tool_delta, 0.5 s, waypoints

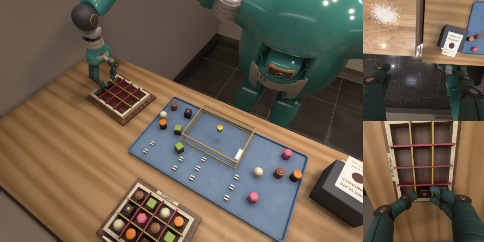R -283 546 610, -1 100 0, -62 -1 -79, 25, tips 0 -22 145, 12 20 147, -12 21 147. L 602 319 189, 0 100 0, -85 0 52, 126, tips 0 75 145, 12 -74 147, -12 -74 147. Base. Camera 614, -1 80 60, 100 1 0

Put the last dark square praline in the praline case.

R689450484500501479501t500500500i500500500m500500500 L500500500 B500500500
